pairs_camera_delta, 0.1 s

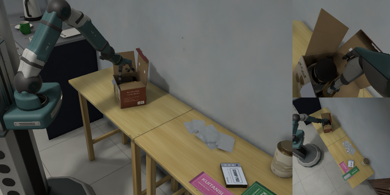R -114 -139 1664, 11 78 61, 70 -50 51, 71, tips 15 -12 123, 16 104 124, 6 44 74. Base. Camera 923, -1 -85 -53

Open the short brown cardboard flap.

position x=+2 y=+20 z=+8 rotation rx=+0.0 ry=+0.2 rz=+0.1 thumb thumb_x=+0 thumb_y=+0 thumb_z=+0 index index_x=+0 index_y=+2 index_z=+0 middle middle_x=+0 middle_y=-1 middle_z=+0
